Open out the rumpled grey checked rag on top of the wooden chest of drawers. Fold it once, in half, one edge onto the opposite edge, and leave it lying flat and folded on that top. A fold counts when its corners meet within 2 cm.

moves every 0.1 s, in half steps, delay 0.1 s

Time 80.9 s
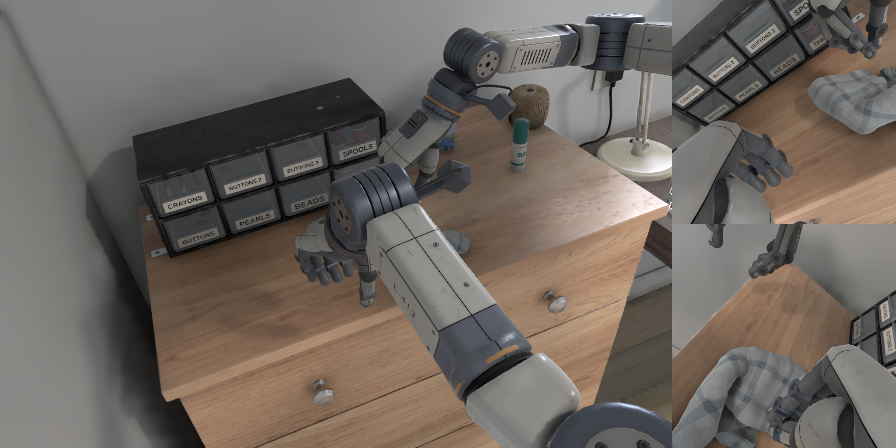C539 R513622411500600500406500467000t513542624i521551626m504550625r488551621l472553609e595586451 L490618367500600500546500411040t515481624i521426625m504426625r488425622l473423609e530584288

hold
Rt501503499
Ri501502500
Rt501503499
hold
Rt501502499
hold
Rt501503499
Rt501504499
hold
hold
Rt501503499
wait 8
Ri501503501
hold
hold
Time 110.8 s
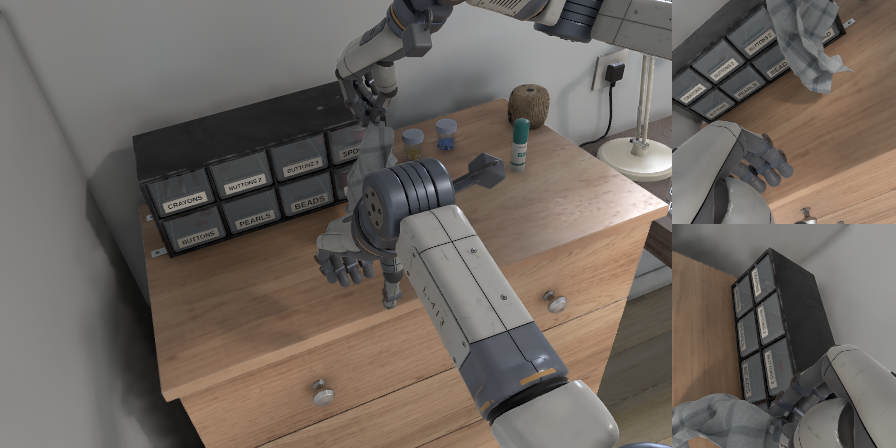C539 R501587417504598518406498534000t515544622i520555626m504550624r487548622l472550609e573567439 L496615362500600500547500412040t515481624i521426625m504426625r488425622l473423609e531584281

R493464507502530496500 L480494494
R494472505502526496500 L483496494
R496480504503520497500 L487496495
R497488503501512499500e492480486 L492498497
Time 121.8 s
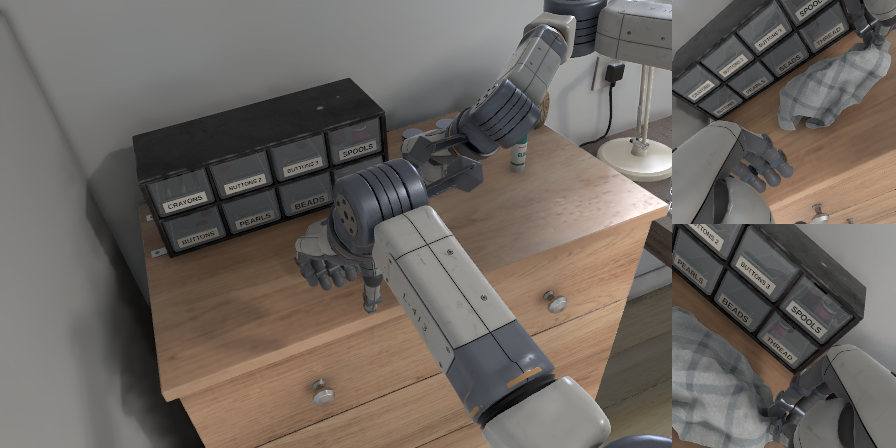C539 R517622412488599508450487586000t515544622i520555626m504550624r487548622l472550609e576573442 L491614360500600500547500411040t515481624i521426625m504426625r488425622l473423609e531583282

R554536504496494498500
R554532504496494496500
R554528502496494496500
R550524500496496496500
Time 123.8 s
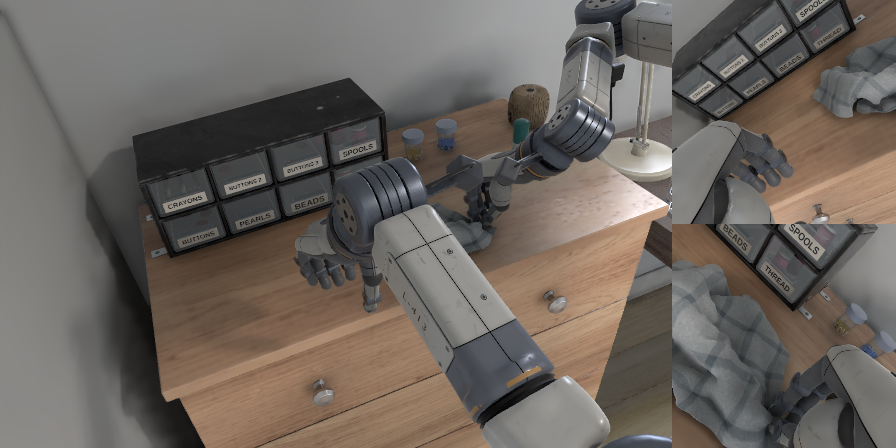C539 R540635412492600501442495581000t515544622i520555626m504550624r487548622l472550609e592579451 L491613361500600500547500411040t515481624i521426625m504426625r488425622l473423609e531582282

L509502516507506504500
L519504532513508505500
L526508545518512508500
L530512555524514511500
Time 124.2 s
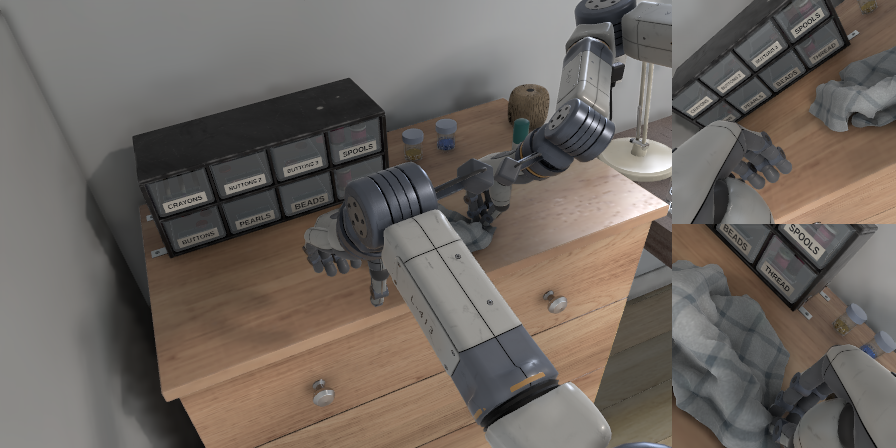C539 R540635412492600501442495581000t515544622i520555626m504550624r487548622l472550609e592579451 L494614366497600507542508410050t515486624i521421625m504421625r488420622l473418609e531584282

L531516559527516511500
L531520559528516509500
L528524559527514508500
L522526556527514508500
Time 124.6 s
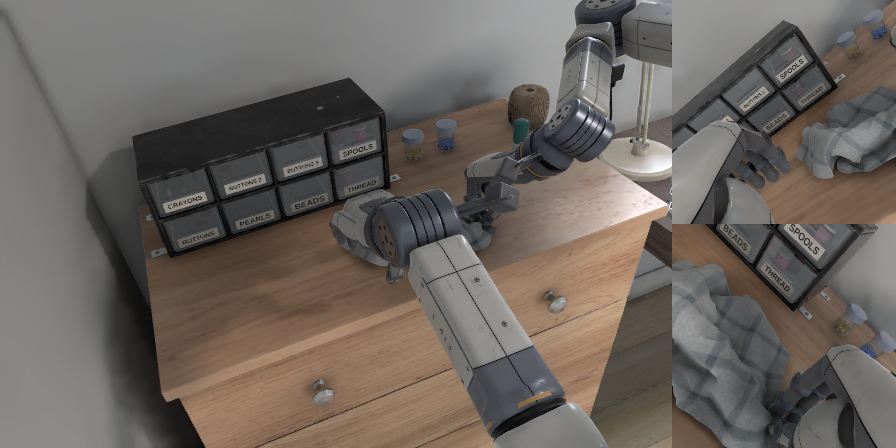C539 R540635412492600501442495581000t515544622i520555626m504550624r487548622l472550609e592579451 L500618379492596527530528409050t515486624i521421625m504421625r488420622l473418609e533592283

L520526550524512508500
L517528544522510506500e511532514
L512528539520510503500
L509528533517508503500
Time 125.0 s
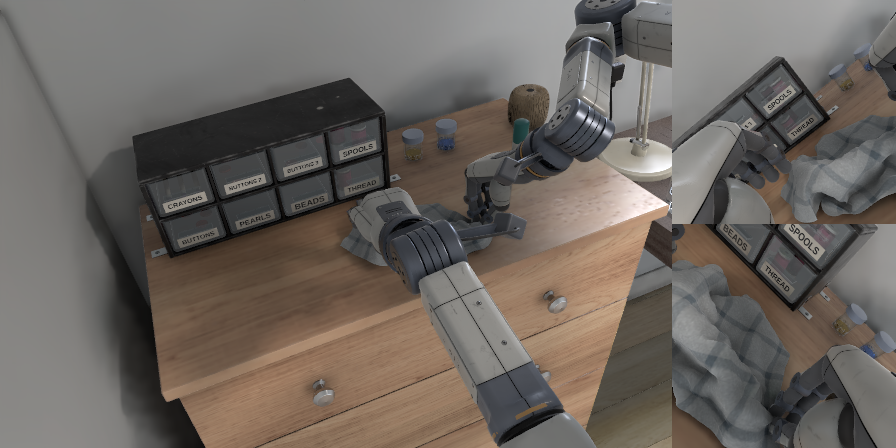C539 R540635412492600501442495581000t515544622i520555626m504550624r487548622l472550609e592579451 L504623390490589543520545413050t515486624i521421625m504421625r488420622l473418609e535600286

L508524526514506503500
L505516517510504502500
L504510510506502500500
hold
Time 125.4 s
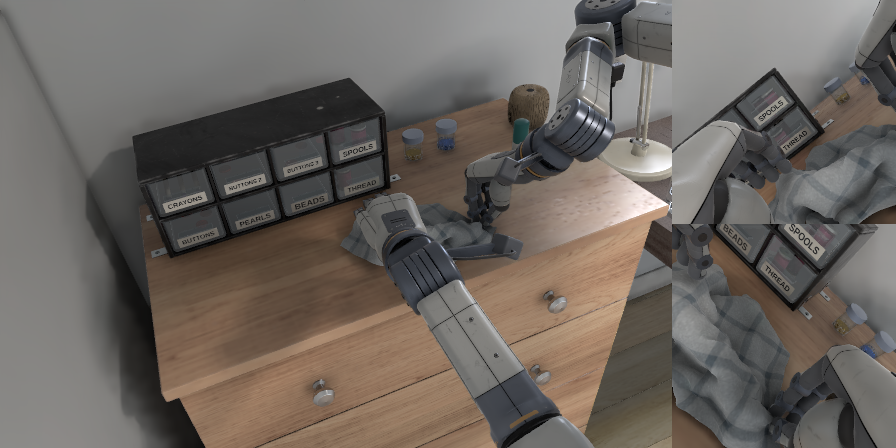C539 R541635412492600501442495581000t515544622i520555626m504550624r487548622l472550609e592579451 L505627396490585552515553416050t515486624i521421625m504421625r488420622l473418609e537605289

hold
hold
L498500504
L497500511500502500500
L495502518
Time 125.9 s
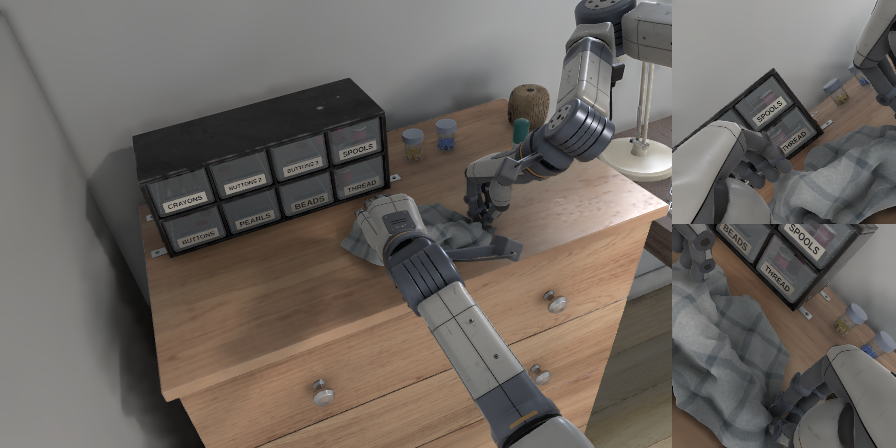C539 R541635412492600501442495581000t515544622i520555626m504550624r487548622l472550609e592579451 L505628396491585552515553417050t515486624i521421625m504421625r488420622l473418609e537606290

L495504521
L498508521
L498510518
L498512513
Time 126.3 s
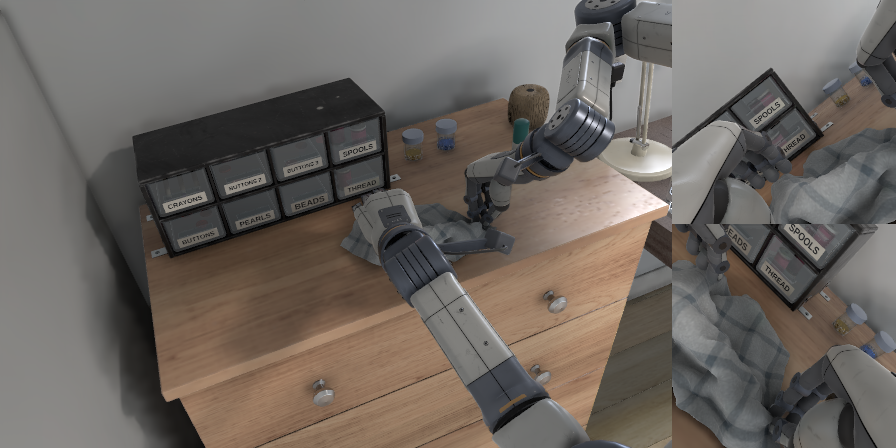C539 R540635412492600501442495581000t515544622i520555626m504550624r487548622l472550609e592579451 L505629401491585552515553416050t515486624i521421625m504421625r488420622l473418609e537606294

L498514507
L500512503
L501508501
hold
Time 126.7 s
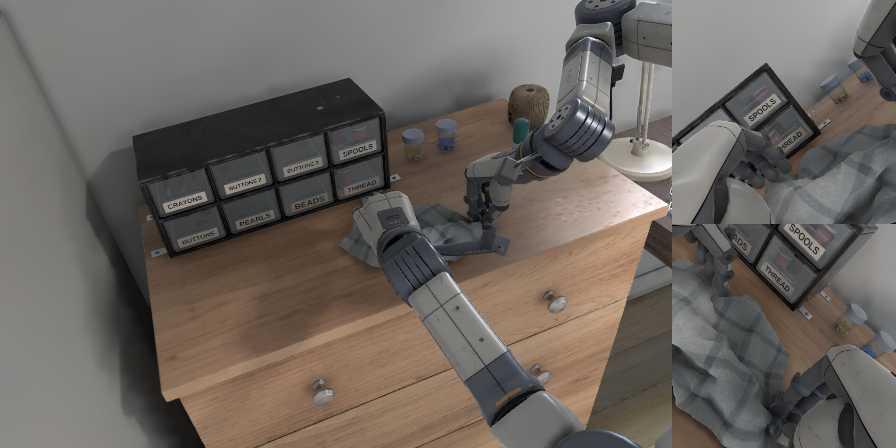C539 R540635412492600501442495581000t515544622i520555626m504550624r487548622l472550609e592579451 L504631403491585552515553416050t515486624i521421625m504421625r488420622l473418609e537607297

hold
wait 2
L500502500
L500504500
L500506500
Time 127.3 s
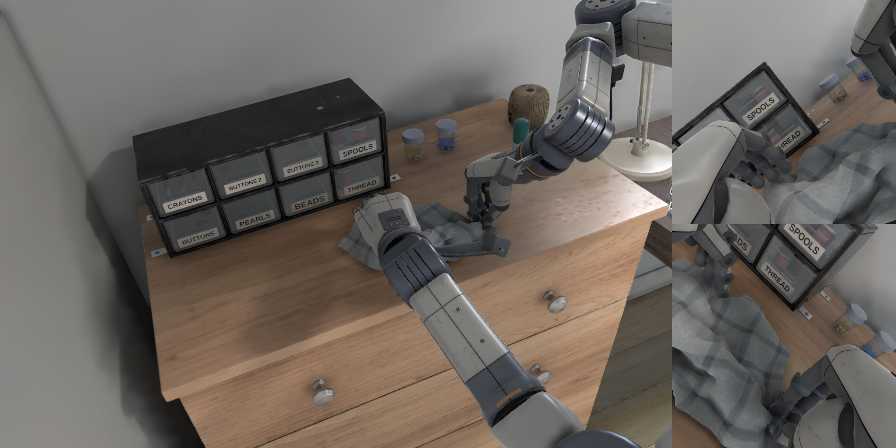C539 R540635412492600501442495581000t515544622i520555626m504550624r487548622l472550609e592579451 L504632403491585552515553416050t515486624i521421625m504421625r488420622l473418609e538607297

hold
hold
L500502500
hold
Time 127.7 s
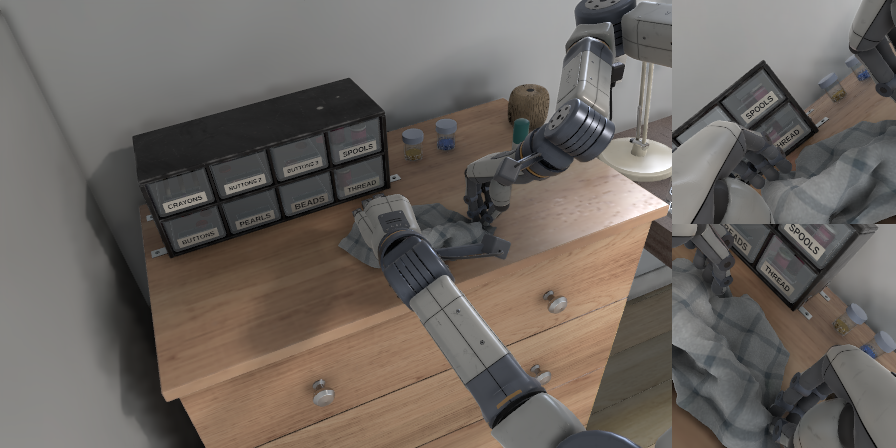C539 R540635412492600501442495581000t515544622i520555626m504550624r487548622l472550609e592579451 L504633403491585552515553416050t515486624i521421625m504421625r488420622l473418609e538608297

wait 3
L500502500
L500504500
L500506500
hold
L499506501
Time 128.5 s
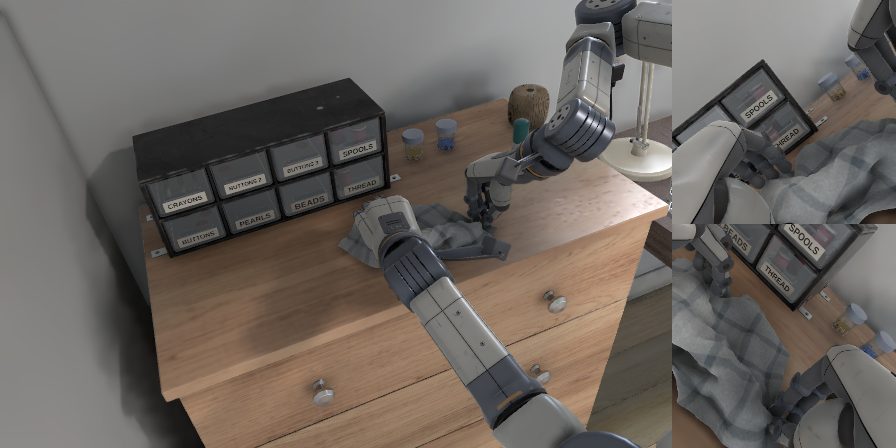C539 R541635412492600501442495581000t515544622i520555626m504550624r487548622l472550609e592579451 L504633403491585552515553417049t515485624i521421625m504421625r488420622l473418609e538608297

hold
hold
Lt500503500
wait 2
R503500503499500501500 Lt500504501
R507500504497500503500
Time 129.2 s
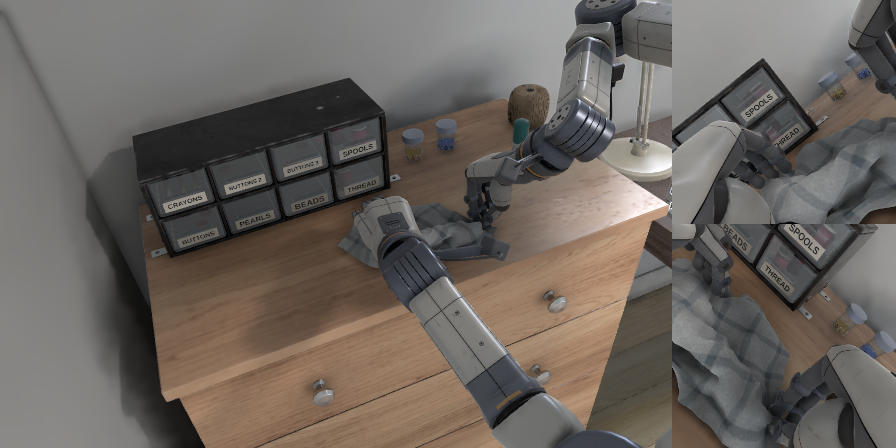C539 R541635412491600501442495581000t515544622i520555626m504550624r487548622l472550609e592579451 L504633403491585552515553416048t515484624i521421625m504421625r488420622l473418609e538608297

R511502506496500504500 Lt500505501
R514502506496500504500
R515502508497500506500 Lt499505500
R515502508497500506500
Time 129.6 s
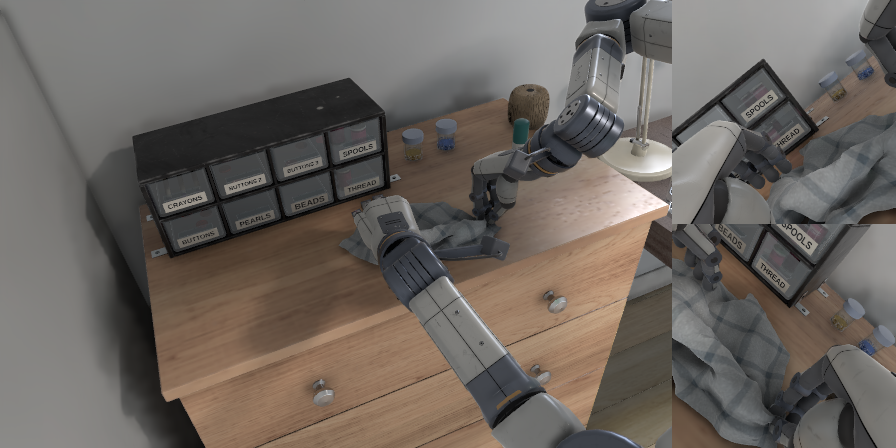C539 R543635413488599498442495581000t515544622i520555626m504550624r487548622l472550609e596579453 L504633403491585552515553417049t515485625i521421625m504421625r488420622l473418609e538608297

R511502506496500504500 Lt499505500
R507502504
Lt499506500
hold
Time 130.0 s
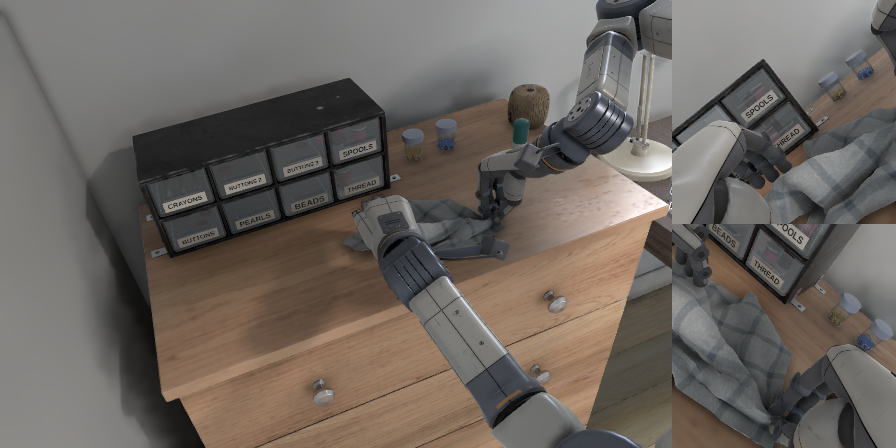C539 R545635414486599496442495581000t515544622i520555626m504550624r487548622l472550609e601579454 L504633403491585552515553417049t515485624i521421625m504421625r488420622l473418609e538608297

hold
L500508500497500500500
L501508501492500500500
L501510504482502498500
L501510507475502496500t499507500
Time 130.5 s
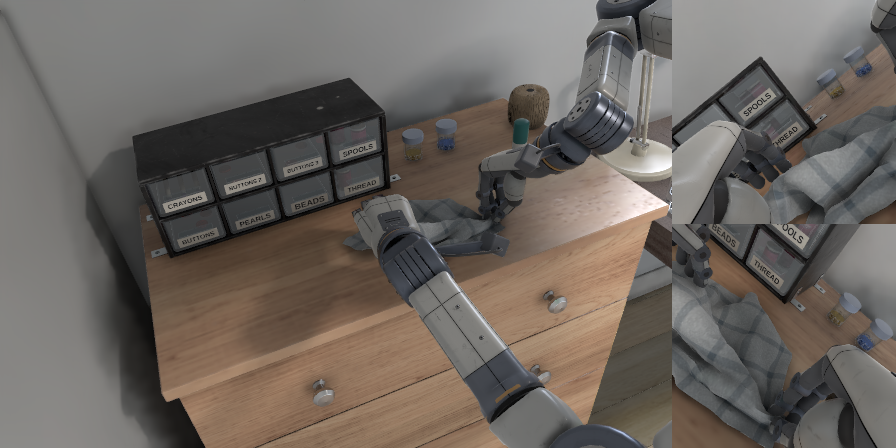C539 R545635414486599496442495581000t515544622i520555626m504550624r487548622l472550609e601579454 L504633403491587549515550414049t515485624i521421625m504421625r488420622l473418609e537607298

L498510507470500495500
L498510507468500495500
L498510507465500495500
L498510507465500495500t500506501
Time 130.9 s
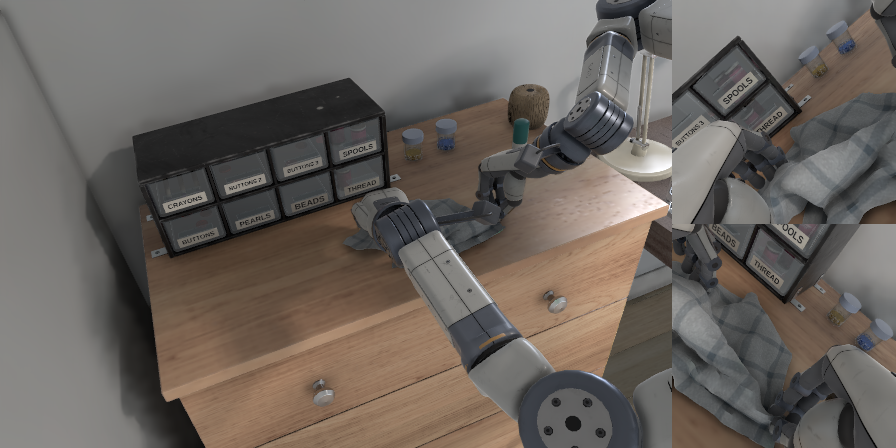C539 R545635414486599496442495581000t515544622i520555626m504550624r487548622l472550609e601579454 L504635404495596529516529406051t514487624i521421625m504421625r488420622l473418609e534600304

L498508507468500495500
L498508504475500496500t501503500
L500506506482500498500t501503500i500498500m500498500r500498500l500498500
L500504506487500498500t501503500i500501500m500500501r500502500l500501500
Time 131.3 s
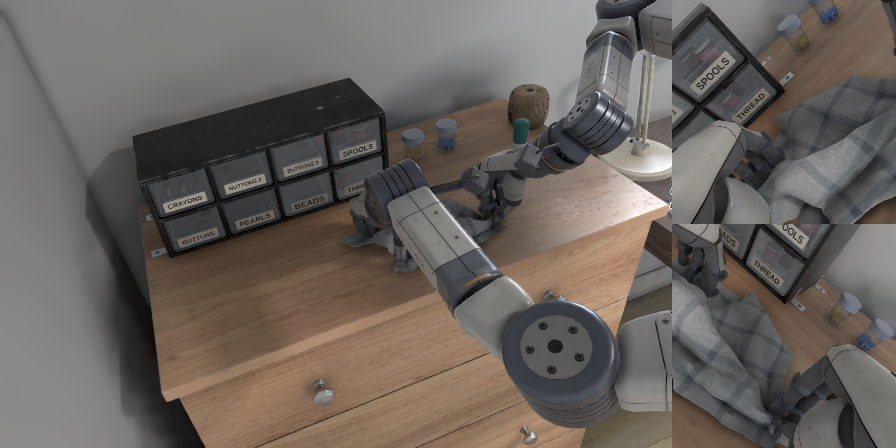C539 R545635414486599496442495581000t515544622i520555626m504550624r487548622l472550609e601579454 L504636404499600507517507402055t514490625i521421625m504421625r488420622l473418609e533593315

L500502506i500501500r500501500
L500502506t500501500i500499500m500499500r500499500l500499500
L500504506i500494500m500494500r500493500l500496501
L498504507500500500500i500493500m500493500r500493500l500495501
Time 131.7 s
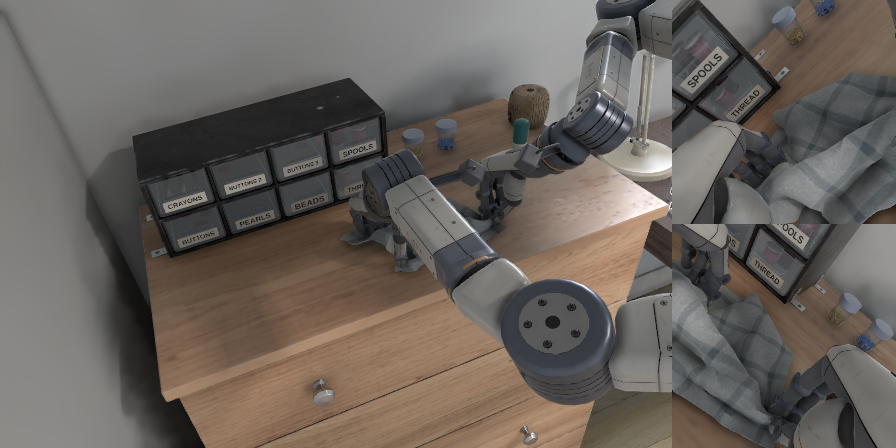C539 R545635414486599496442495581000t515544622i520555626m504550624r487548622l472550609e601579454 L504637405499600503517503401059t515494625i521420625m504420625r488420622l473418609e533591319

L497504506t500502500i500492500m500492500r500492500l500495500
L498506507
L500506506500500500500t500504500i500494500m500495500r500495500l500495499
L498506504l500496499
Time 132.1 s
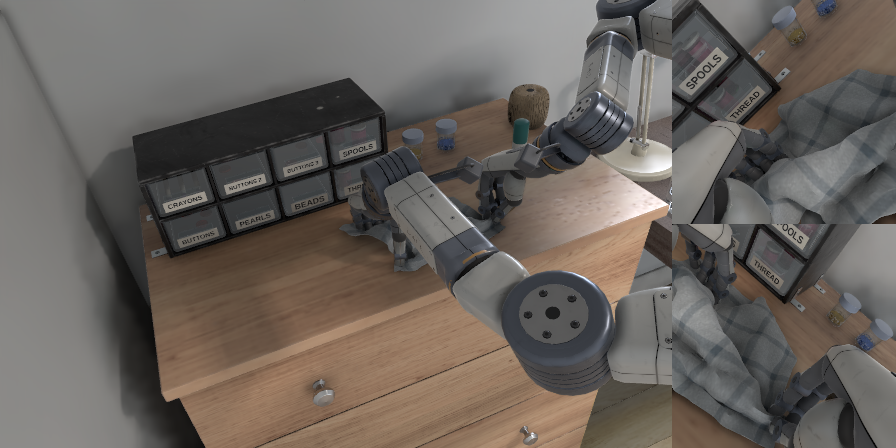C539 R545635414486599496442495581000t515544622i520555626m504550624r487548622l472550609e601579454 L504637407499600502517502401071t515497624i521412625m504411625r487411622l472412609e534591321

L497506506t501505500i500495500m500495500r500495500l500494498
L497506506l500496498
L498506504t501506500i500496500m500495500r500495500l500495498
L498506504t501505499i500497500
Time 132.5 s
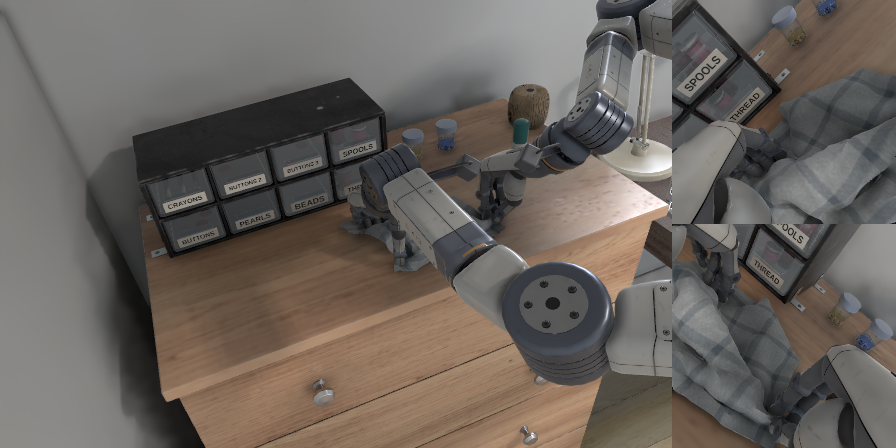C539 R545635414486599496442495581000t515544622i520555626m504550624r487548622l472550609e601579454 L504637408499600502517502401080t515502624i521406625m504406626r487406622l473406608e534590323

L498506504500500500500t501507499i500495500m500495500r500495500l499494497
L498506504t501506499l500496498
L497506506t501508499i500496500m500494500r500495500l500496498
L497506506i500497500m500494500
